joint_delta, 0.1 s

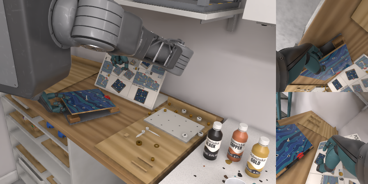R joints 62 29 -69 76 82 -57 -30, 611 -62 1075, 0 0 -100, 39 92 0, 19, tips 16 23 106, 17 71 108, 6 44 74, -10 41 66. L joints 46 58 -106 120 -21 -36 -98, 394 114 960, 77 -64 -8, 6 -6 100, 21, tips 15 -35 123, 24 -72 125, 6 -69 124, -10 -42 58. Torso joints 621. Base. Camera -440 -502 1522, 85 27 -45, 33 -94 6

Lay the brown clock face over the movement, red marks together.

R500500500500500500500501t500500500i500500500m500500500r500500500 L572486457516656468414514t500510502i500501501m501489501r500501505 B500500500
